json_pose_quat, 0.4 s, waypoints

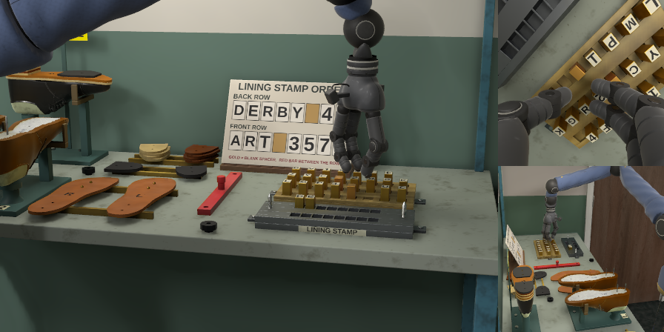R 507 -881 883, 0 0 -100, 83 56 0, 23, tips 0 -23 177, 15 22 178, -15 22 178. Base. Camera -1084 -783 1294, 96 7 -25, 7 -100 -1
{"arm": {"position": [0.507, -0.881, 0.883], "rotation": [0.001, -0.472, -0.882, -0.001], "gripper": 0.023, "thumb": [0.000, -0.023, 0.177], "index": [0.015, 0.022, 0.178], "middle": [-0.015, 0.022, 0.178]}, "base": [0.000, 0.000, 0.000]}

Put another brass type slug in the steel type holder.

{"arm": {"position": [0.532, -0.902, 0.881], "rotation": [-0.001, -0.718, -0.696, 0.000]}, "base": [0.000, 0.000, -0.001]}
